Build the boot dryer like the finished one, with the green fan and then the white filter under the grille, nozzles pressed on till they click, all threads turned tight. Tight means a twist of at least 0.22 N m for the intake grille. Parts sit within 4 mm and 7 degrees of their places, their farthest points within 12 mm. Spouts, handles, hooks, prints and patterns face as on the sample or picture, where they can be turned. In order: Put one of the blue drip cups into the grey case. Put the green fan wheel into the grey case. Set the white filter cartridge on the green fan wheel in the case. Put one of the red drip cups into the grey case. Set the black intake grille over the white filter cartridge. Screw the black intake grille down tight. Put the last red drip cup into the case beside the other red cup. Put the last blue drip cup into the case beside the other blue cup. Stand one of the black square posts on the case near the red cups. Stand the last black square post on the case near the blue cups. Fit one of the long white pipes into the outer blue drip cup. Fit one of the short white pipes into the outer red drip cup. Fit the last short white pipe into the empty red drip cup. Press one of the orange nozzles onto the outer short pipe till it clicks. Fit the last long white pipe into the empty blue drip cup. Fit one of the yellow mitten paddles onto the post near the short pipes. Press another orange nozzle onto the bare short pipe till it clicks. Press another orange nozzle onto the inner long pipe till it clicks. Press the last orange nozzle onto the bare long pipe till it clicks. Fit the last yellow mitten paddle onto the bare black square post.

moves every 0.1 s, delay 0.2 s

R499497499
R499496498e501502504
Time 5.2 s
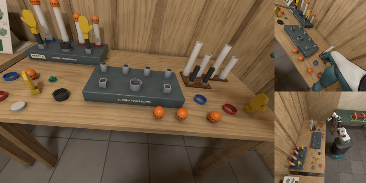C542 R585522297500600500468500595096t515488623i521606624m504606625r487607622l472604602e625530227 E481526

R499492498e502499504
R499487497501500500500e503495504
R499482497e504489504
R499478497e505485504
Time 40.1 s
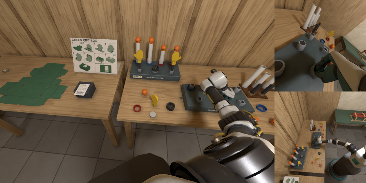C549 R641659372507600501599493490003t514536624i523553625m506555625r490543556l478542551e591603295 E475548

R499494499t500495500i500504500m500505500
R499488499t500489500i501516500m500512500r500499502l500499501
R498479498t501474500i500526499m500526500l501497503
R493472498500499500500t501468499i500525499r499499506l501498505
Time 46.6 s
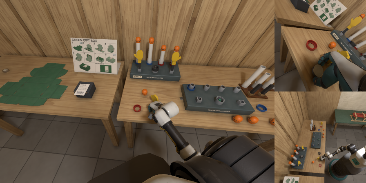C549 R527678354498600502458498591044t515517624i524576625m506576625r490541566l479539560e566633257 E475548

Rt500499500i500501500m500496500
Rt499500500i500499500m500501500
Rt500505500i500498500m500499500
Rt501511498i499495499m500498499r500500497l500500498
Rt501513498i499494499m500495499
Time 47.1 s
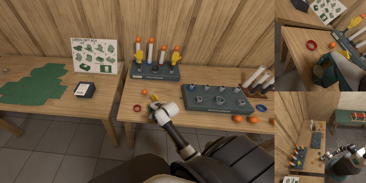C549 R527678354498600502458498591041t515517624i524573625m506573625r490541566l479539560e566633257 E475548

R499497500t501511498r500500497l501500497
R499489498500502500500t501511499i499492499m500493499r500500497l501501497
R502480496500503500500t501511498
R514472487500508500500i499493499m500494498r500500497l500500498
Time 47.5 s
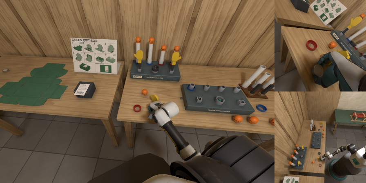C549 R527678354498600501458498591038t515520624i524573625m506573625r490541563l479539557e566633257 E475548

R528471481500512499500r500500497l500500498
R539477482499515499500
R544486494499516499500t500512498r500501497l500501498
R545492515499517499500
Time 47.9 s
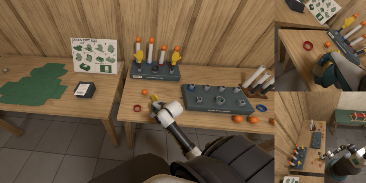C549 R534669349499600502469498595038t515519624i524572626m506572625r490541559l479540554e579627253 E475548

R541495532499517499500
R533495535499515500500m500495499r500501499l500501499
R524494528499511500500
R513493515500507499500
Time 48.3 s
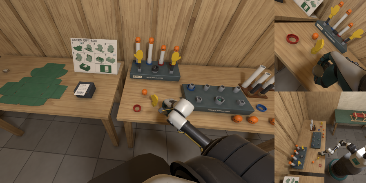C548 R550666355500600500490499600038t515519624i524572626m506572625r490541557l478541552e592617262 E475548

R507490507500506499500t501512498r499501499l500501499
R509481507501510499500
R518470513501515500500
R529470521501520500500
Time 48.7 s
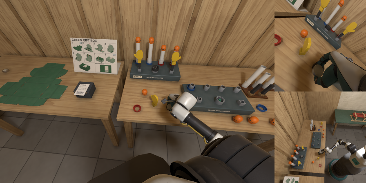C549 R556663361500600500501500600038t515519624i524572626m507572625r490543556l478542551e595613266 E475548

R537475525500521500500
R541482527500522500500
R543485527500522500500
R545489525500522499500
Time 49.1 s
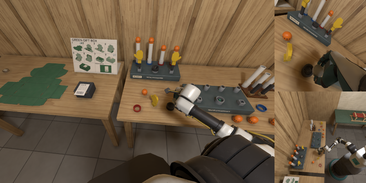C549 R567654369499600501525499597038t515519624i524572626m507572625r490543556l478542551e603601275 E475548

R545490522500522499500
R546493517501522499500
R547494512501522499500
R548496506501521499500
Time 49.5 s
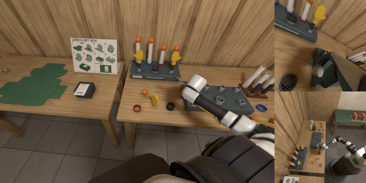C549 R584650378500600501552500585038t515519624i524572626m507572625r490543556l478542551e603598281 E475548

R549497501500521500500
R550498495500522500500
R550498490500522500500
R550499486501522499500
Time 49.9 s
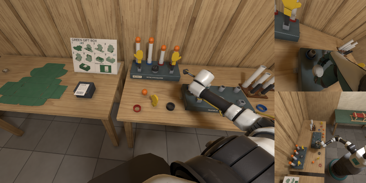C549 R603649380500600501574499567038t515519624i524572626m507572625r490543556l478542551e605591284 E475548

R550500484501522499500
R548501484500521499500
R546501485500520499500
R539502487500516499500
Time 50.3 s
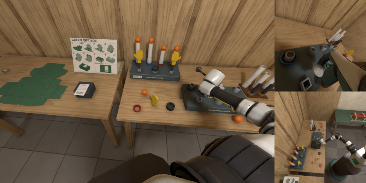C549 R622650376501600502590498543038t515519624i524572626m507572625r490543556l478542551e610581284 E475548

R532502490500514499500
R523501493500510500500
R516501496500508500500
R510500497500505499500
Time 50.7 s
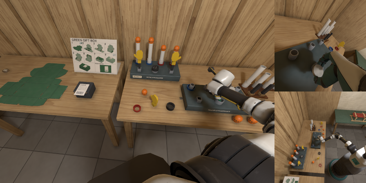C549 R637651372502600502597498523038t515519624i524572626m507572625r490543556l478542551e608584285 E475548

R505500498
R502499499500502500500
R501498499500501500500
hold
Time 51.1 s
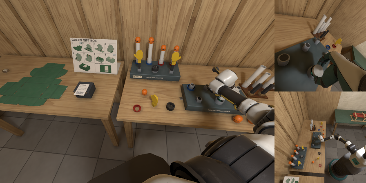C549 R641652371502600502598498517038t515519624i524572626m507572625r490543556l478542551e606587286 E475548

hold
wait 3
R499497498
R499497497
hold
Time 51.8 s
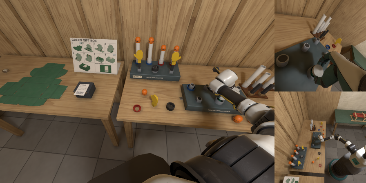C549 R641652372502600502599498517038t515519624i524572626m507572625r490543556l478542551e606587286 E475548

hold
hold
R499502499
R498506500
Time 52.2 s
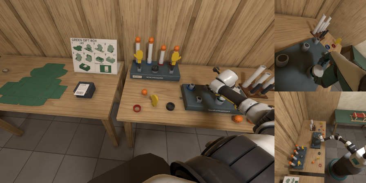C549 R641652371502600502599498517038t515519624i524572626m507572625r490543556l478542551e607586285 E475548

R498506499
R498503499
hold
hold
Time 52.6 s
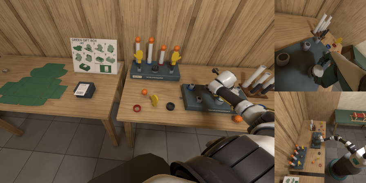C549 R641654371502600502599498517038t515519624i524572626m507572625r490543556l478542551e605590286 E475548

hold
R499499499
R499500499500501500500
R499501499500507500500
R499501499500513500500
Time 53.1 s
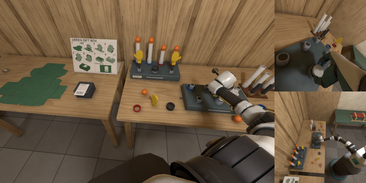C549 R641655371502600502599498516038t515519624i524572626m507572625r490543556l478542551e604591286 E475548

R499501499500518500500
R499501499500519500500
R498500499500519499500
R498500499500517499500
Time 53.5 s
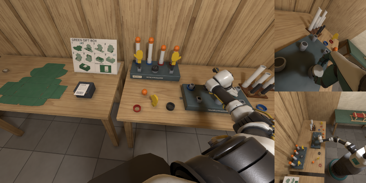C549 R642656371502600501600499496038t515519624i524572626m507572625r490543556l478542551e596598292 E475548

R498499499500512499500
hold
hold
Rt503512498m499495498
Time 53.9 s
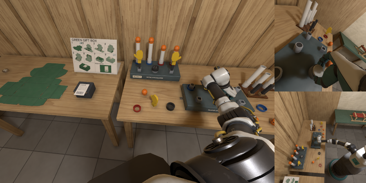C549 R642656371503600501598498480038t515519624i524572626m507572625r490543556l478542551e590601298 E475548

hold
R499499498500499500500t501506499i500497499m500497499
R499498498500498500500t499500500i501500500m501500500
Rt499498500i500502500m501503501
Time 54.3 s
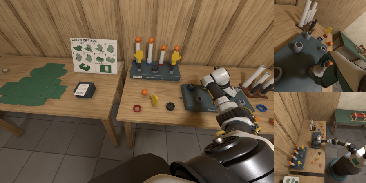C549 R641657371503600501598498480038t516519624i523572625m506572625r490543556l478542551e589601298 E475548

R499498499500501500500t499496500i500504500m500505500
R499490499500501500500t499490500i499512500m500512500r500499502l500499501
R498478499500499500500t500486500i500516500m500516500r501497503l501498505
R494464500501493500500t500490500i500512500m500512500r500498506l500499503
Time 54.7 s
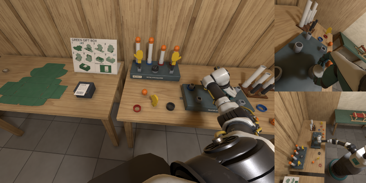C549 R641656371502600500598498480048t515514624i524578626m506578625r490543556l478542551e590601298 E475548

R484459502501486500500r500499504l501498505
R472461504500481500500m500501500l500500503
R461469507499479501500r500500502
R454477508499478501500r500500502l500500502
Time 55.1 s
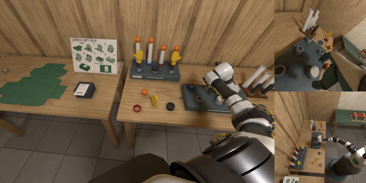C549 R637643373503600502600497495070t515504624i524589626m506590625r490540562l478540556e602591291 E475548

R451483510500478501500r500500502
R451487510500478501500r500500502
R450491511500478501500r500500502l501500501
R450493511500479501500r500500502
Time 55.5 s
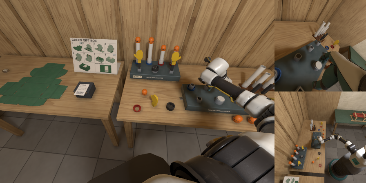C549 R619637376502600502597498523070t515504624i524590626m506589625r490540564l478540558e608582288 E475548

R449496511500479500500
R450497510500479500500l500499501
R450499510500478500500
R450500508500478500500
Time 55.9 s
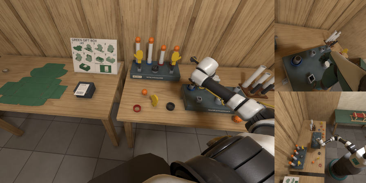C549 R601635380501600502587498549070t515504624i524590626m506589625r490540566l479540559e602593289 E475548

R450501507500479500500
R450502505500479500500
R451503504499479500500
R451505502500478500500
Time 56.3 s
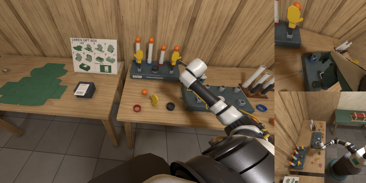C549 R582636383501600502570498572070t515504624i524590626m506589625r490540566l478539560e592606290 E475548

R451505500500479500500
R450507497500478501500
R450507496500479501500
R451508494500479500500
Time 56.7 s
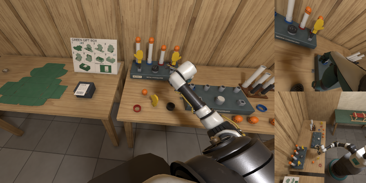C549 R564638384500600501547499588070t515504624i524590626m506589625r490540566l478539560e580616289 E475548

R452509493500479500500
R452510491500478500500
R453511489500478500500
R453512487500479500500
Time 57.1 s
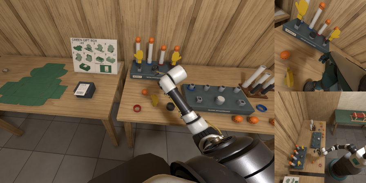C549 R546642381500600501521499598070t515504624i524590626m506589625r490540566l478539560e568624287 E475548

R453514486500479500500
R453515486500478500500
R453516485499478500500
R455518485499478500500
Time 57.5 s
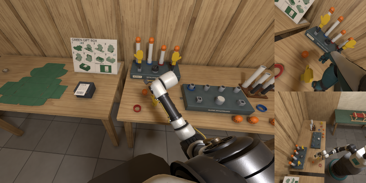C549 R529647377500600501493499600070t515504624i524590626m506589625r490540566l478539560e555630282 E475548

R456521485500479500500
R458524486500479500500
R460527486500479500500
R464529487500479500500
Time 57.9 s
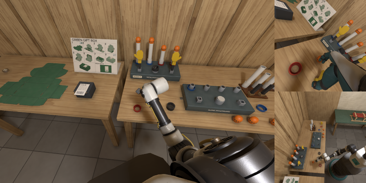C549 R512656371500600500465500594070t515504624i524590626m506589625r490540566l478539560e543634277 E475548

R471531489500480501500
R480528492500484501500
R489522496500489500500
R495514498500493500500
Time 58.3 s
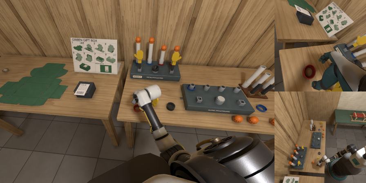C549 R501667368500600500442500582070t515504624i524590626m506589625r490540566l478539560e537635274 E475548

R498507499500496500500
R499503499
hold
hold
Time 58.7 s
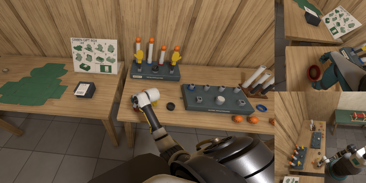C549 R500672367500600500437500578070t515504624i524590626m506589625r490540566l478539560e537635274 E475548

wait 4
R500499499
hold
hold
R500502498500499500500
R500507496
R500512496
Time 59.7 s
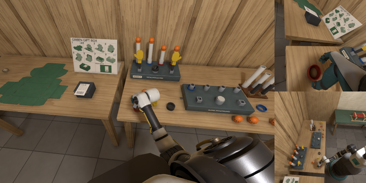C549 R500672367500600500437500578070t515504624i524590626m506589625r490540566l478539560e537635274 E475548

R499513498
R499512499
R499509499
R499505499
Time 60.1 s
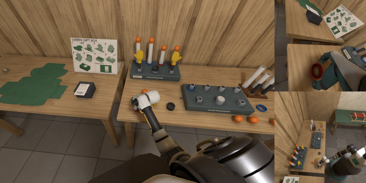C549 R500677366500600500436500577070t515504624i524590626m506589625r490540566l478539560e538635273 E475548

hold
hold
hold
Rt500505500i500496500m500495500
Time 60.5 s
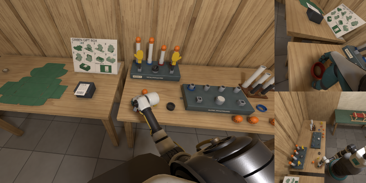C549 R500679366500600500436500577070t515504624i524589626m506589625r490540566l478539560e538635272 E475548

hold
Ri500496500m500495500
Rt500504500i500496500m500495500
Rt500504500i500496500m500495500
Rt500504500i500495500m500495500
Rt500504500i500495500m500495500
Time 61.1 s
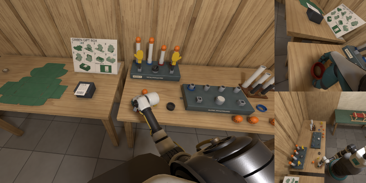C549 R500679366500600500436500577058t515510624i524584626m506582625r490540566l478539560e538635272 E475548

Rt500499500i500495500m500501500
Ri500495500m500501500
Rt500507499i500498499m500497499l501500499
Rt501516498i499496499m500492498r500500497l501500497
Rt501522497i499493499m500490498
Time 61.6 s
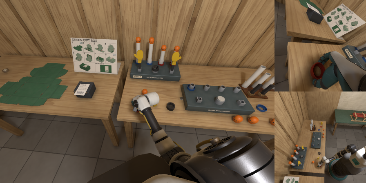C549 R500679366500600500436500577055t515509624i524578626m506581625r490540566l478539560e538635272 E475548

R499491499t501519498i499491499r500500497l501500497
R499479499t501519498i499489499m500489498r500500497l501501497
R499465500
R500455500i499490499r500500497l500500498
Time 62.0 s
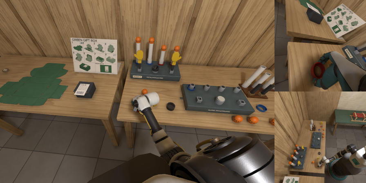C549 R500677366500600500436500577051t515513624i524579625m507579625r490540563l479539557e538635273 E475548

R500453500t501520497r500501497l500500498
R500457499
R499470499r500501497l500501498
R499484499
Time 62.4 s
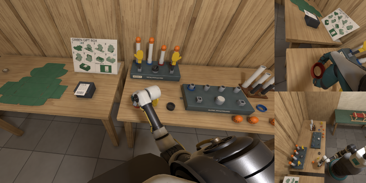C549 R500662366500600500437500577051t515512624i524578625m507578625r490540559l479540554e538634276 E475548

hold
Rt502520497r500501499l500501499
hold
hold
